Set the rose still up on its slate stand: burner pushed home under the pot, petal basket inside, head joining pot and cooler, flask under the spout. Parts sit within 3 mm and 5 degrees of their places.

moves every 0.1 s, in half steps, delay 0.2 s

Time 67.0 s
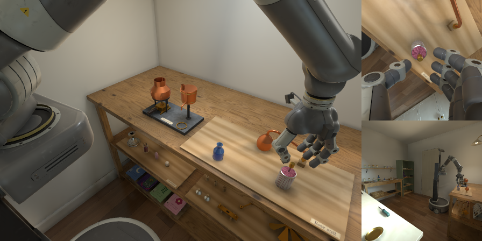C537 R585602344510599501599490509040t500467676i530531678m500530678r470530678e497477338

hold
R498510500t500506500i500496500m500495500r500496500
R498520500500502500500
R500530502t500506500i500496500m500495500r500496500
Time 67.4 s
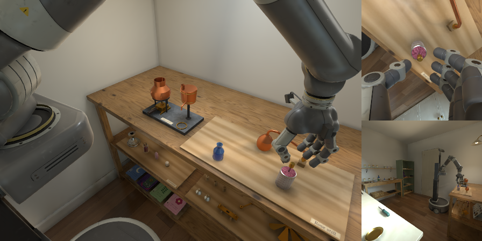C537 R585603344510599501599489509039t500468676i530530678m500529678r470530678e497477338

R502536502t500506500i500496500m500495500r500496500
R500530500t500506500i500496500m500495500r500496500
R500518498t500506500i500496500m500495500r500496500
R498508500t500506500i500496500m500495500r500496500
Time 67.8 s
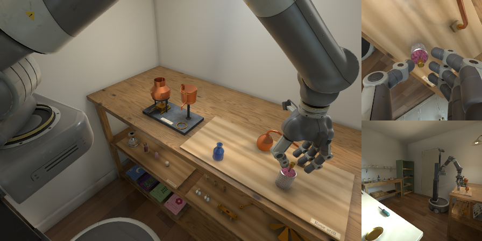C537 R585610344510599501599490508025t500475676i530525678m500523678r470524678e499481339

Rt500506500i500496500m500495500r500496500
R500500500t500506500i500496500m500495500r500496500
Rt500506500i500496500m500495500r500496500
R500500500t500503500i500496500m500495500r500496500
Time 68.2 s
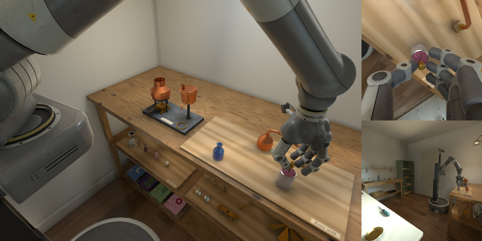C537 R585611344510599501599490508013t500482676i530520678m500517678r470520678e500481339

Rt500500499i500496500m500500499r500496500
Ri500496500m500500499r500496500
Rt500500499i500496500r500496500
Ri500496500r500496500
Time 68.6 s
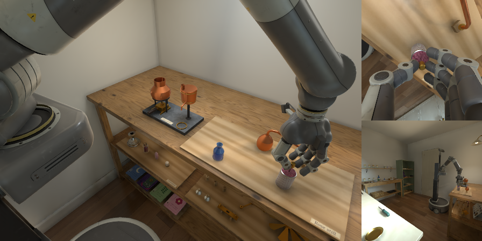C537 R585611344510599501599490508012t500482676i530515678m500517678r470515678e500481339

Ri500496500r500496500
Ri500496500r500496500
Ri500495500r500495500
Ri500495500
Rt500503499i500500499m500498499r500500499
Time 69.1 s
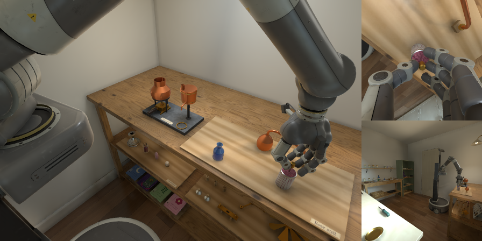C537 R585611344510599501599490508012t500482676i530510678m500517678r470509678e500481339

Rt500506498i500500499m500496499r500500499
Rt500509496i500499498m500495498r500498498
Ri500498499
Rt500508497m500494498
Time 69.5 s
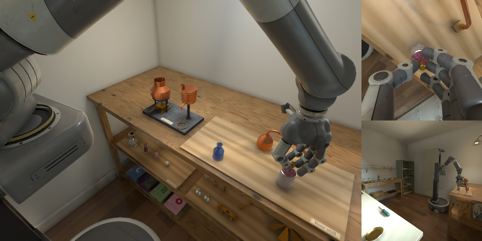C537 R585611344510599501599490508010t500484675i530508677m500517678r470508677e500481339

Rt500506498m500493498
Ri500499500m500492498
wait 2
R500486500
R500468500
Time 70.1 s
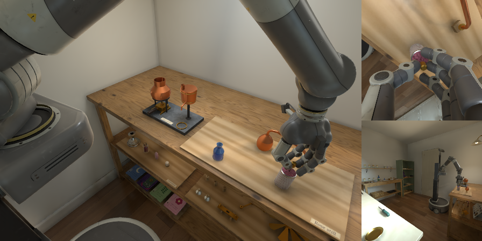C537 R585611344510599501599490508009t500486675i530506676m500518678r470506676e500481339

R500446498
R500430498
R500426500
R500434502
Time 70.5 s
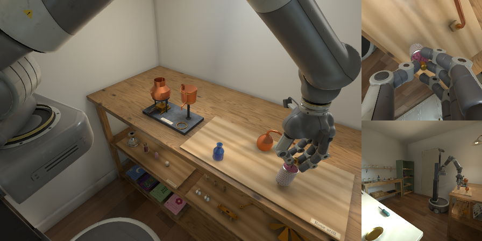C537 R585602344511599501599489508009t500485675i530506676m500518679r470506676e496475339

R500452500500500500500
R500470500
R500486500
R500496500
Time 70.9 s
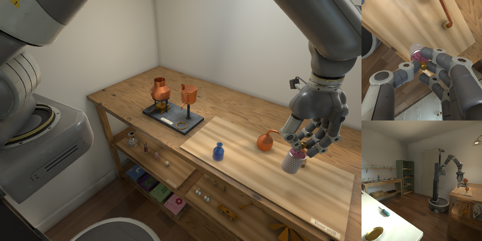C537 R585589344511599501599489508009t500485675i530506676m500518679r470506676e492470338

hold
hold
R487494511m500491497
R472486528
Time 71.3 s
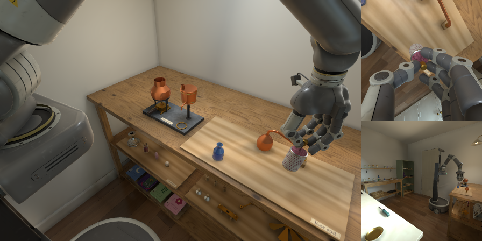C537 R585588344511599501599489508009t500485675i530506676m500518679r470506676e492470338

R453476549e467466510
R440470562502500500500e455458515
R435468569e449458524
R431468571
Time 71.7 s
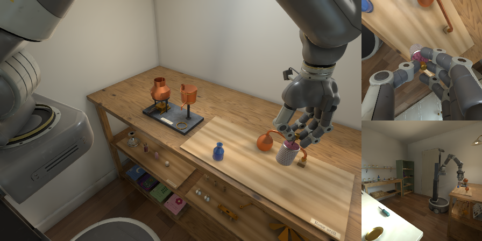C537 R577585352511599501599489508009t500485675i530506676m500518678r470506676e484463341

R431468571
R431468571502500502500
R431466571
R433466571
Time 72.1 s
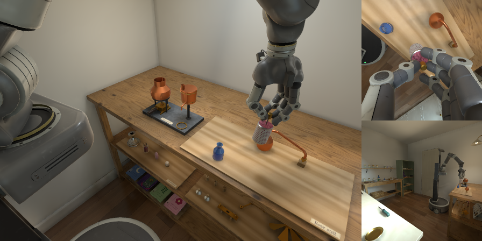C537 R562578368512599502599488508009t500485675i530506676m500518678r470506676e472454346

R431468573
R431468571502500502500
R433468571
R433468571502498502500
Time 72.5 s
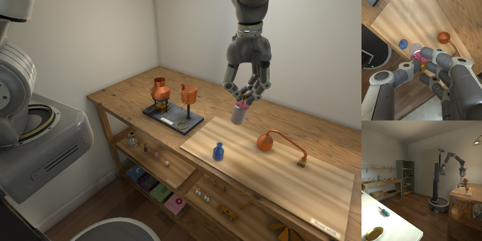C537 R546571384511599503599488508009t500485675i530506676m500518678r470506676e460448349

R431468571
R431468569
R433466571502500502500
R433468571
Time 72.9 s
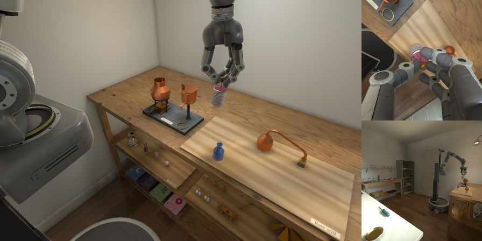C537 R531563399511599505599489508009t500485675i530506676m500518678r470506676e450444351

R431470573
R431474573
R431476573502500502500t500505499m500490496r500499500
R429482573
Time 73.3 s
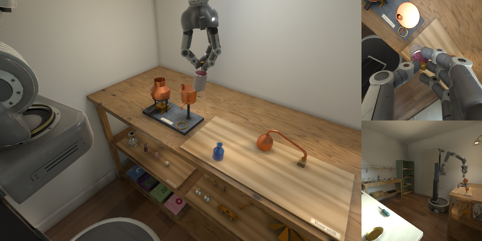C537 R516556415511599505599489508009t500485675i530506676m500518678r470506676e443442352

R429488573
R429494573502500500500
R429502575
R429508575
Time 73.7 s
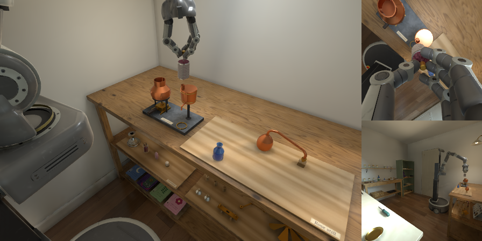C537 R500553432510599506599489508009t500485676i530506676m500517678r470505676e439443356

R429512573502498502500
R431518571
R444534556504500500500e504514534
R461548541
